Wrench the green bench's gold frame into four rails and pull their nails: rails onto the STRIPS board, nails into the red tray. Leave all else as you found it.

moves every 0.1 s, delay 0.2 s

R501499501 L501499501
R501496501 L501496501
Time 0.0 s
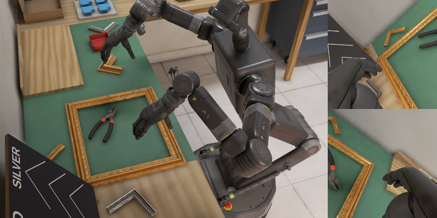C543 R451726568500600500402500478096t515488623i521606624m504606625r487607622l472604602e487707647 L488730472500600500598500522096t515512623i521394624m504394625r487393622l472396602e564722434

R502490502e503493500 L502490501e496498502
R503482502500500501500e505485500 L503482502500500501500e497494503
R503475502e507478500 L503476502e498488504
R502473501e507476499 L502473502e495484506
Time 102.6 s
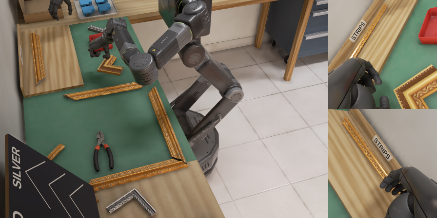C543 R368741685500600500426500433061t515509624i521585625m504584625r487585622l472587609e441689757 L423757609500600501596501471012t517472606i517433608m506457574r490460566l479461559e481711529

L507503437499491500500t501496500m500500501e546490476
L507503438499490500500t500496500i500501500e543489481
L507503437500490500500t500496500
L507503438500490500500t500496500
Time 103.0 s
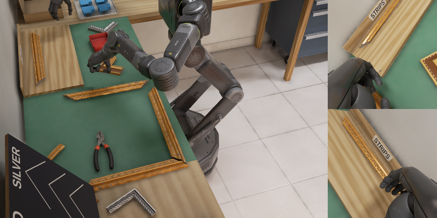C543 R368741685500600500426500433061t515509624i521585625m504584625r487585622l472587609e441689757 L426759583499600501599501484013t517474607i518436608m506457574r490460566l479461559e500707517

L507503438500490500500t500500499i500502499m500499500r500500499
L507503438500490500500t500501500i500501500r500500499
L507503438500490500500t500500499i500501499
L507504439500491500500t501497499i501503499m500500498r500499498l500500498
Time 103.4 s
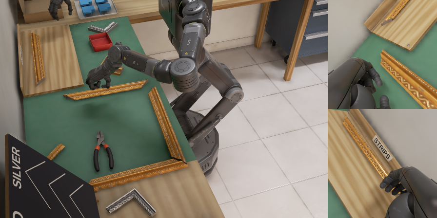C543 R368741685500600500426500433061t515509624i521585625m504584625r487585622l472587609e441689757 L428760557499600501600501499009t517471607i518436608m506457574r490460566l479461559e518703512

L506506442500491500500t501496499i501504499m500500497r500500497l500500497
L506509449499492500500t500499501i500499501m500500501r500500501l500500501
L505512456499493500500m500500502l500500502
L505515459500494500500
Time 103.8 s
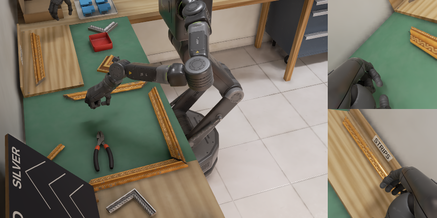C543 R368741685500600500426500433061t515509624i521585625m504584625r487585622l472587609e441689757 L430762531500600501599500513006t518469605i518439607m506456572r490460564l479461558e529700510

L504513466500495500500
L503507482
L501501495
hold
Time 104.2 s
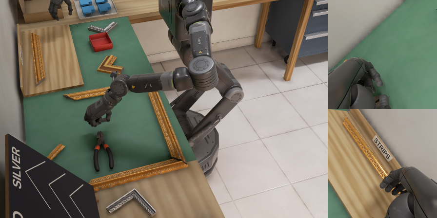C543 R368741685500600500426500433061t515509624i521585625m504584625r487585622l472587609e441689757 L432768514500600501598500521008t517469607i518436608m506456574r490460566l478461559e532700510

hold
hold
hold
L499499501
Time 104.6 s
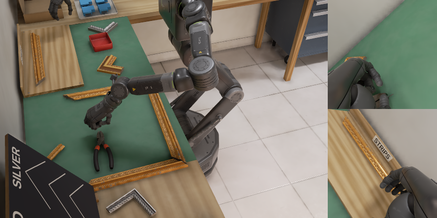C543 R368741685500600500426500433061t515509624i521585625m504584625r487585622l472587609e441689757 L432769512500600500598500522008t517469607i518436608m506456574r490460566l478461559e532700510

L499499502
hold
hold
hold
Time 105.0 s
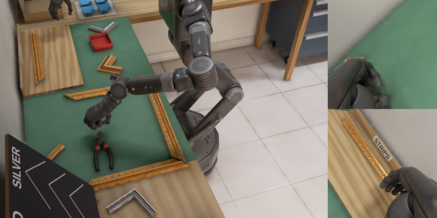C543 R368741685500600500426500433061t515509624i521585625m504584625r487585622l472587609e441689757 L432769513500600500598500522008t517469607i518436608m506456574r490460566l478461559e532701510

L501506498500501500500e498499500
L501512497500502500500e498500500
L501513497499502500500e497501500
L501512497499502500500
L501509499
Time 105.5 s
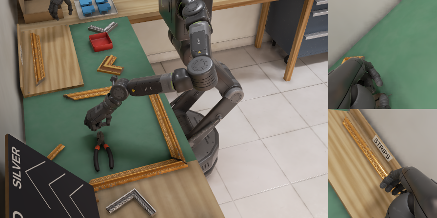C543 R368741685500600500426500433061t515509624i521585625m504584625r487585622l472587609e441689757 L432771512500600501598500521008t517469607i518436608m506456574r490460566l478461559e531700510

L501508500
L501508501
L500507500
L500503500
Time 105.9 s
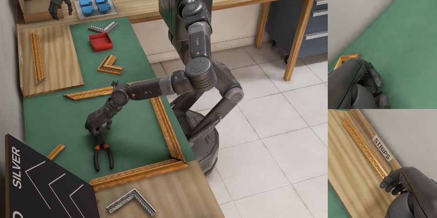C543 R368741685500600500426500433061t515509624i521585625m504584625r487585622l472587609e441689757 L432776511500600500598500519008t517469607i518436608m506456574r490460566l478461559e530702510

hold
hold
hold
Li499500500
L502500500
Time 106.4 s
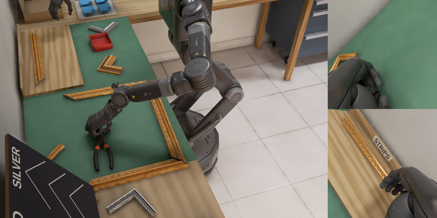C543 R368741685500600500426500433061t515509624i521585625m504584625r487585622l472587609e441689757 L432778511500600500598500519008t517469607i518436608m506456574r490460566l478461559e529702510

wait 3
Lt500495500i500505500
hold
Li500505500
Li500505500
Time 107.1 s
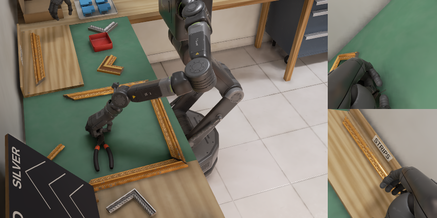C543 R368741685500600500426500433061t515509624i521585625m504584625r487585622l472587609e441689757 L432778511500600500598500519006t517468607i518437608m506456574r490460566l478461559e530702510

Lt500499500
Lt500499500i500505500
Lt500498500i500505500
Lt500497500
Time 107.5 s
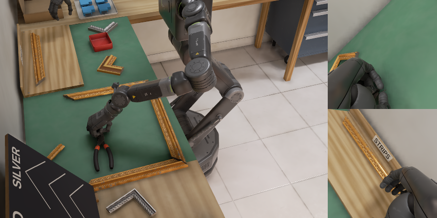C543 R368741685500600500426500433061t515509624i521585625m504584625r487585622l472587609e441689757 L432778511500600500598500519000t517464607i519443608m506456574r490460566l478461559e530702510

Lt500500499i500500499
Lt500499498i500501498m500500498r500500498l501500498
L500500500t500499498m500500497r500500497
Lt501497498i501504499m500500497r500500497l501500497
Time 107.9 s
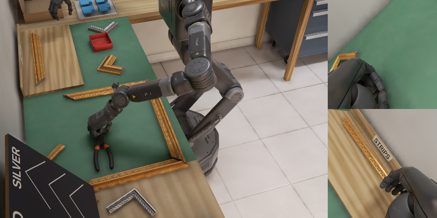C543 R368741685500600500426500433061t515509624i521585625m504584625r487585622l472587609e441689757 L432778511500600500598500519000t517462607i519447607m506456574r490460566l478461559e530702510

Lt500498499i500502500m500500497r500500497
Lt500499500m500500497r500500497l500500498
Lm500500497l500500498
L500498501r500499498l500499498
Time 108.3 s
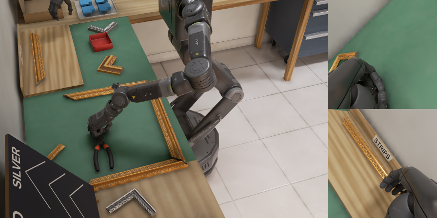C543 R368741685500600500426500433061t515509624i521585625m504584625r487585622l472587609e441689757 L432778511500600500598500519000t518462605i520449606m506456570r490460563l479461556e530702510

L500496502i500500501l500499499
L500494503t500498500i500501500
L500492503r500499500
L500492503t500497499i500502499r500499499
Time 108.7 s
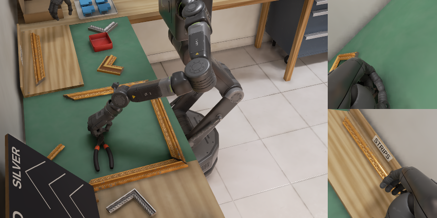C543 R368741685500600500426500433061t515509624i521585625m504584625r487585622l472587609e441689757 L432778512500600500598500519000t518462605i519449607m506456567r490459560l479460554e530702510

L500491502i500503499m500500499l500500499
L500491501t500498500i500501500m500499498
Li500501500m500500499
Lm500500501r500500501l501500501
